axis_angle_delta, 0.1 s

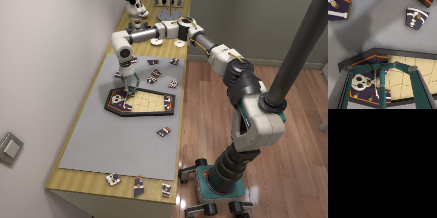R 537 -390 46, 0 0 -100, -73 68 0, 6, tips 0 -10 198, 9 5 198, -7 4 199. Base. Camera 404 399 920, -4 -59 -80, -100 7 -1

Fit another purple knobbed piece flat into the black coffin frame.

position: 0.1 -0.1 -0.1; gripper: 0.3; thumb: 0.0 1.2 -0.4; index: -1.7 -1.1 -0.8; middle: 1.7 -1.0 -0.8
base: 0.0 0.0 0.0
